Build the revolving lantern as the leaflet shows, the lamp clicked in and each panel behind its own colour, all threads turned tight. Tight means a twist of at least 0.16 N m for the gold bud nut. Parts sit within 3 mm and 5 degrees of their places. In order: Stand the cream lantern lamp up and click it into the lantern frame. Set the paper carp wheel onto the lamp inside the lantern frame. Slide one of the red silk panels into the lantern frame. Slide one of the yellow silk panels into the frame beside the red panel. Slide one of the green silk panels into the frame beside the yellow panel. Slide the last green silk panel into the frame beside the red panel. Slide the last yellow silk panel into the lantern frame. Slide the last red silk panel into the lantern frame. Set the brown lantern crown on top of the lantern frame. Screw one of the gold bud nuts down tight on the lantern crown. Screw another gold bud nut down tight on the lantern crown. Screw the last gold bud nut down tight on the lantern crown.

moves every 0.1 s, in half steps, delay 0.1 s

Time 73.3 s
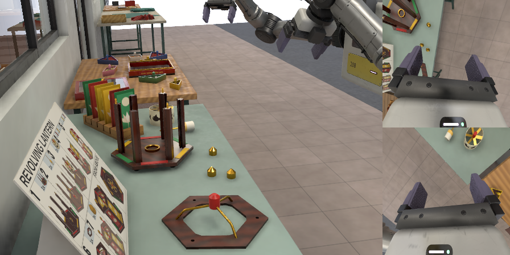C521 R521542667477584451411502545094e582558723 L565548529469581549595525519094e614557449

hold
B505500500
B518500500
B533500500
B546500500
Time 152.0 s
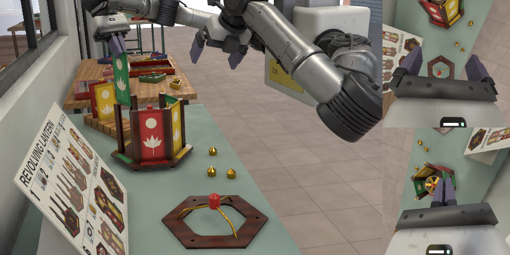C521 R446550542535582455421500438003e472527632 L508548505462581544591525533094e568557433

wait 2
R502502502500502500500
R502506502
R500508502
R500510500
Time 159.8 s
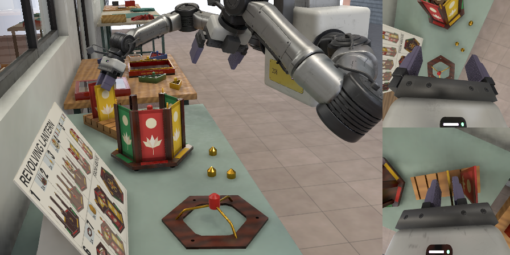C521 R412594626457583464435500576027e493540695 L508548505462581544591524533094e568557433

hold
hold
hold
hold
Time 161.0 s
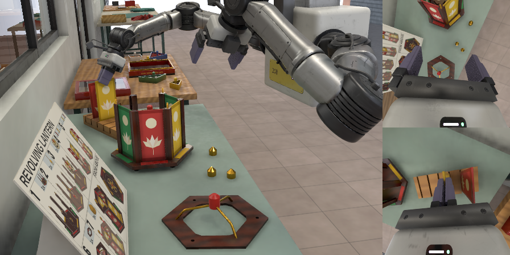C521 R412588626457583463435500576003e493539696 L508548505462581544591524533094e568557433

R509396475500486500500
R518392457500480500500
R529400434500478500500
R536418415500480500500
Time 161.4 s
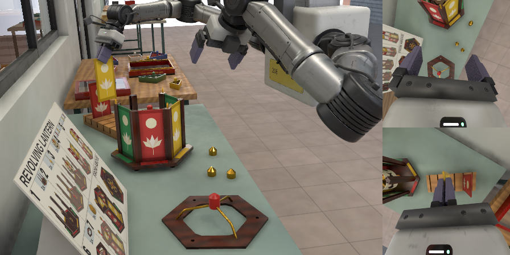C521 R415566620462583459427500568003e494531694 L508548505462581544591524533094e568557433

R543438400500480500500e480458455
R547452393500480498500e479460451
R547460391500482498500e476462445
R548462389498482500500e477464441
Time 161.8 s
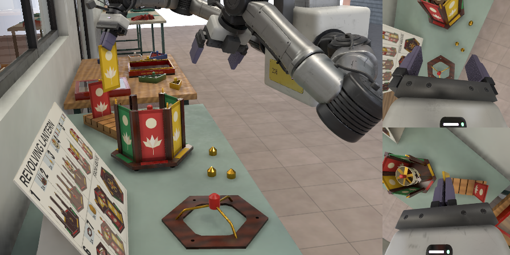C521 R425553598469583454417500556003e490523685 L508548505462581544591524533094e568557433

R550462389498482500500
R549466393500482500500
R543470402500484500500
R534478419500486500500
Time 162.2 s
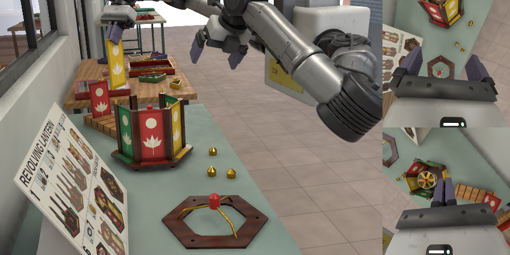C521 R435545574475583450411500545003e485515671 L508548505462581544591524533094e568557433

R525498444498490500500
R515520466498492500500e494500480
R507532485
R503528496
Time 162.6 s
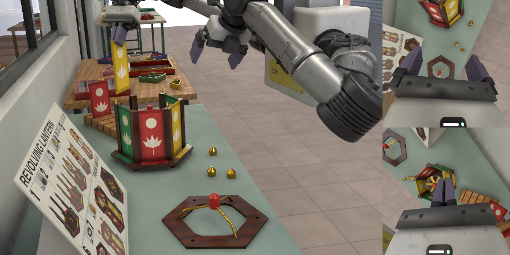C521 R440546563479583448408501538003e482513662 L508548505462581544591524533094e568557433

R500518502
hold
hold
R500500500
hold
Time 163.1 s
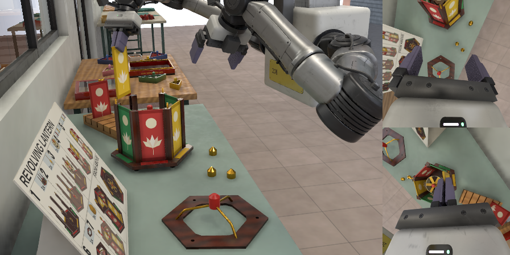C521 R440549563479583448408501538003e482515662 L508548505462581544591524533094e568557433

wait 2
R502502500
R502506500
R500508502
R500510502
R500510500
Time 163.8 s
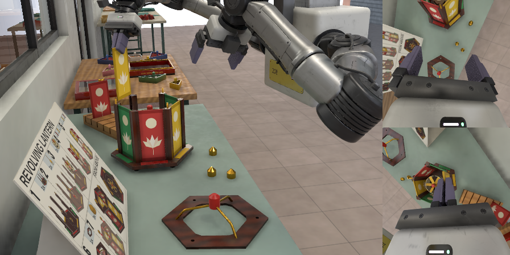C521 R440550563479583448408501538003e481515663 L508548505462581544591524533094e568557433

R500510500
R500508500
R500508500
R500510500
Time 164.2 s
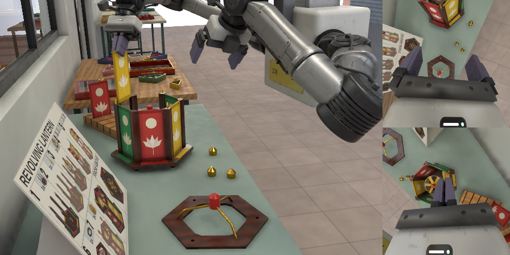C521 R440552563479583448408500538003e481516663 L508548505462581544591524533094e568557433

R500508500
hold
hold
R500518500
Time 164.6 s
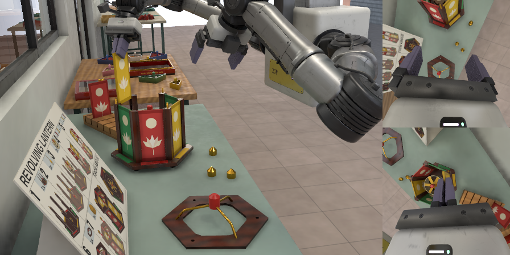C521 R441554563479583448408501538003e481516663 L508548505462581544591524533094e568557433

R500540500
R500560500
R502572500
R502578500e490524500
